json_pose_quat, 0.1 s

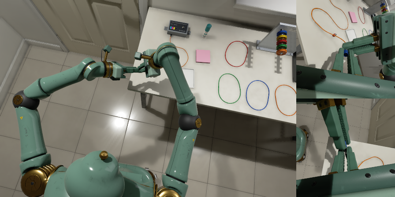R 671 -50 123, 5 52 -85, 93 29 23, 8. L 661 -25 131, 37 -78 -50, -49 -62 61, 11. Camera 302 -137 917, 28 4 -96, 16 -99 1
{"right": {"position": [0.671, -0.050, 0.123], "rotation": [0.131, -0.545, -0.793, -0.237], "gripper": 0.008}, "left": {"position": [0.661, -0.025, 0.131], "rotation": [0.408, 0.855, -0.148, 0.285], "gripper": 0.011}}

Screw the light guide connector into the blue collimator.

{"right": {"gripper": 0.005}, "left": {"rotation": [0.408, 0.853, -0.149, 0.288], "gripper": 0.026}}
